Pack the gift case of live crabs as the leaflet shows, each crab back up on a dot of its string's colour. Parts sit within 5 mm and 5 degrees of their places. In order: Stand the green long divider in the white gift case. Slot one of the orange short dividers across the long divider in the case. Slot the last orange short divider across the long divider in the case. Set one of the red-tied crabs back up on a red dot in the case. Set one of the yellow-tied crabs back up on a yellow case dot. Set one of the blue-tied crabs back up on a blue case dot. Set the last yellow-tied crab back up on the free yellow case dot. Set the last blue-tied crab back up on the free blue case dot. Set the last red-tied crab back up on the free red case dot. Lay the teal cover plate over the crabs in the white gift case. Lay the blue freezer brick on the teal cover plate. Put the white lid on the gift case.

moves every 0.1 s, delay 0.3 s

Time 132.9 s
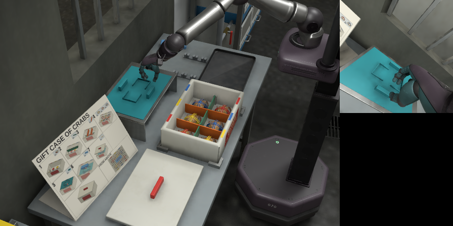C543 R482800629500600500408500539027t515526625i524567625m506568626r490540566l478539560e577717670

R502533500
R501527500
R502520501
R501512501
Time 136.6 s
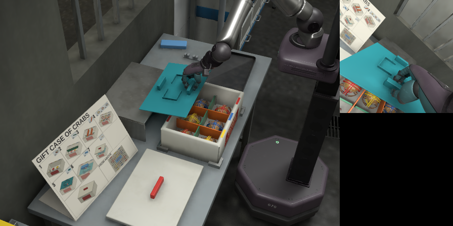C543 R530797610500600502408500539009t515535624i524559626m507559626r490542556l478542551e591694665

R554508480501500500500
R545512484
R531512489501500500500
R517510495
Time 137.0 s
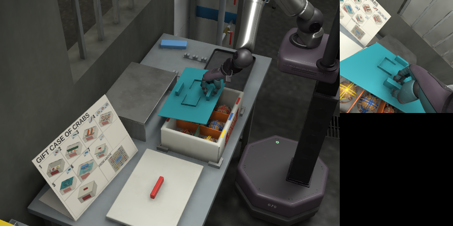C543 R549799602501600502408500539009t515535624i524559626m507559626r490543556l478542551e595690659

R508506498
R504502500
hold
hold
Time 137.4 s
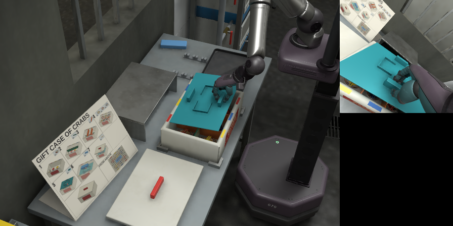C543 R559803598501600503408500539009t515535624i524559626m507559626r490543556l478542551e595691653

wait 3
R501504500499500501500
R501509500498500502500
R500514500
R499515499
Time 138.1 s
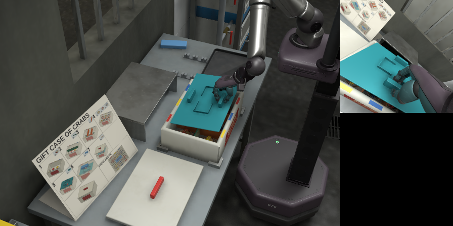C543 R560804598501600503408500539009t515535624i524559626m507559626r490543556l478542551e595692652

R497515497
R495514496
R495515498
R497516501499500501500
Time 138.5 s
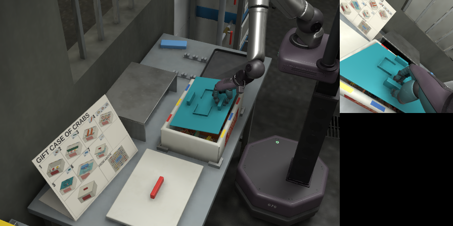C543 R560808597500600501408500539009t515535624i524559626m507559626r490543556l478542551e593694651

R501517502498500502500
R502516502498500502500t502517494i498488495m499488493
R502511502
R501505501499500501500
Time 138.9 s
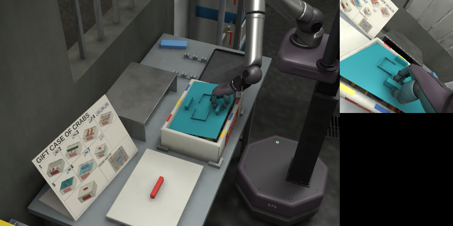C543 R558814596500600501408500539009t515535624i524559626m507559626r490543556l478542551e590699649

hold
hold
hold
R502505501
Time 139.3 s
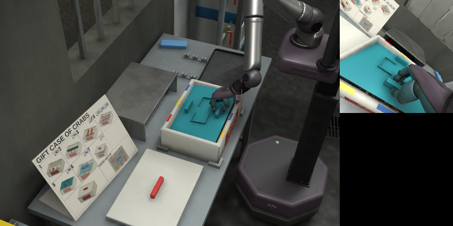C543 R558819597499600499408500539009t515535624i524559626m507559626r490543556l478542551e588701648

R502512501
R502518501
R502519501
R503518502
